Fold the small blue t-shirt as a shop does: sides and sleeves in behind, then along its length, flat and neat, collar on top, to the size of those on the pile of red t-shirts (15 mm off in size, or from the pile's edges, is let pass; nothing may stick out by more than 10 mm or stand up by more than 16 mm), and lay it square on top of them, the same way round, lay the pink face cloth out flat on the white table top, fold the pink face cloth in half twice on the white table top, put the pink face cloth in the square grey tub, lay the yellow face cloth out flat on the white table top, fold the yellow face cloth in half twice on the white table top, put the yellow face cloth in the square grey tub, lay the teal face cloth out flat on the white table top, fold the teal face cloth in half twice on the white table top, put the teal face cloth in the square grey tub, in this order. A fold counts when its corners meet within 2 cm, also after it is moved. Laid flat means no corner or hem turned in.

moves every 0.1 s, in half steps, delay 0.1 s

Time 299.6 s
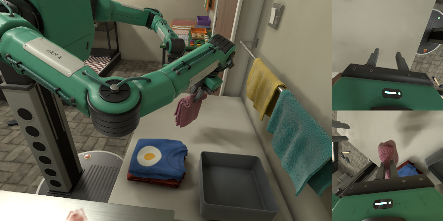C534 R531595410477594526562534429014e476557333 L511620470497598479401500510050e481551567

R539492438498532500500e489488476
R539494436500534498500
R539494432500534498500
R537494432500534500500
R537496430500534500500
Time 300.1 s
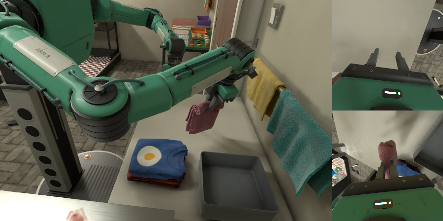C534 R542593393486594531539534415014e472554326 L511620470497598479401500510050e481551567

R535496432498532500500
R531496433498532500500
R529496437500532500500
R525498439500530498500
R521500441498526498500
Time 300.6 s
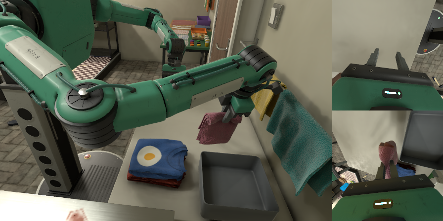C534 R551592376495594534513534407014e468552321 L511620470497598479401500510050e481551567

R516506445498522500500e491494488
R514512447500520500500e494496490
R512518451500518500500e496502494
R510522458500516500500e496504496
R506522462500514500500e496510498
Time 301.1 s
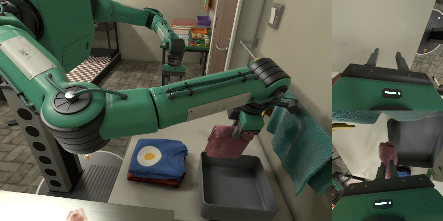C534 R555596362501594534496534406014e465552317 L511620470497598479401500510050e481551567

R505518468500512500500e496506498
R501510482500508500500e500504502
R500502494
hold
hold
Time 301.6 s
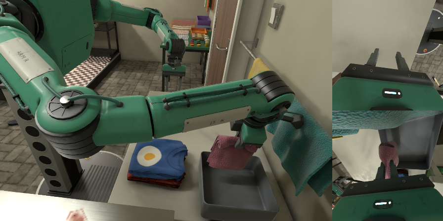C534 R556599356503594534490534407014e463553315 L511620469497598479401500510050e481550567

R498496502
hold
R498496502
R498494504
hold
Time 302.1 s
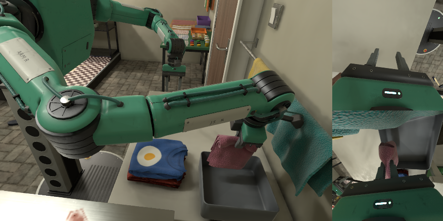C534 R557599356503594534490534407014e464553315 L511620469497598479401500510050e481551567

hold
hold
hold
hold
hold
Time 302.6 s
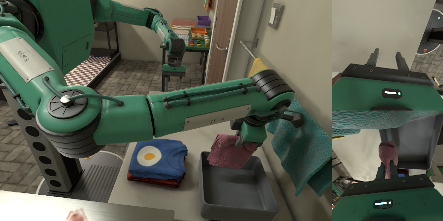C534 R557599357503594534490534407014e464553315 L511620469497598479401500510050e481551567

hold
hold
hold
R496504492498502500500
R493512484
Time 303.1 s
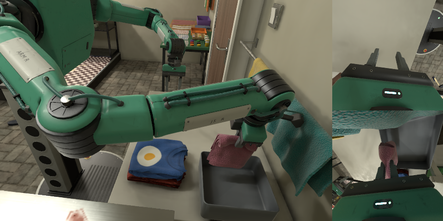C534 R557599357503594534490534406014e464553315 L511620470497598479401500510050e481551567

R493518482496502500500
R493518484
R494520490496500500500
R494524496
R494526506500502500500
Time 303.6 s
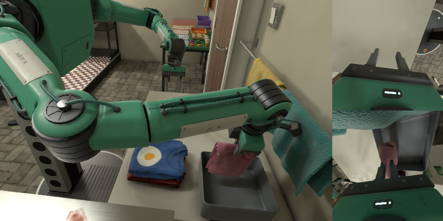C534 R555604353503595531490532406014e462554314 L511620469497598479401500510050e481551567

R497528512502502500500
R497530514504500500500
R496532510
R498534504502502500500
R498534500
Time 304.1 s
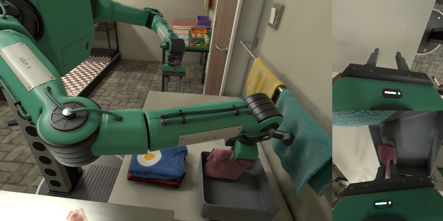C534 R555612355503594533490533406014e462559316 L511620470497598479401500510050e481551567

R496528490
R495522478
R495520468
R494520466498500500500
R495522468494502500500
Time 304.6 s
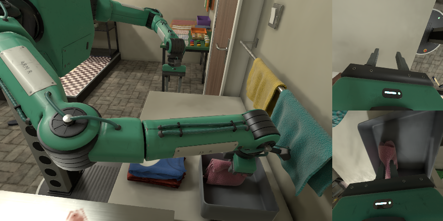C534 R555620350503594534490534406014e461562316 L511620469497598479401500510050e481551567

R495522472490502500500
R495524476488500501500e508496506
R495524478488500503500
R495524480486502503500
R495526482484500501500
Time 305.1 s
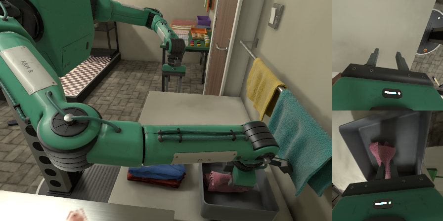C534 R554627343502597526490526404014e460562316 L511620470497598479401500510050e481550567

R495526486484500501500
R496526490486500501500
R498524494486500501500
R498524494484500501500
R498522496486500501500
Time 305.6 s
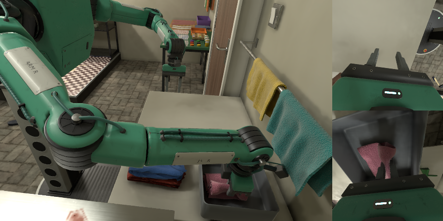C534 R554635340501599513490513401014e461563317 L511620469497598479401500510050e481550567

R496520500488500501500
R498510500
hold
hold
hold
R498500500502500500510
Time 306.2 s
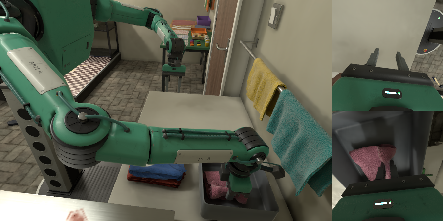C534 R554638340501600507489507401014e463564319 L511620470497598479401500510050e481550567

R496500498504500500519
hold
R498498496504500500513
R498496496504500500500
R498494496504500500500
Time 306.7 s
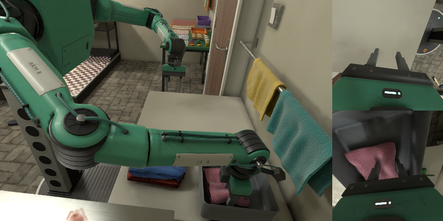C534 R553638339501599510490511401046e462564319 L511620469497598479401500510050e481550567

R498486496
R498478494
R498470494
R498468496
R498466498
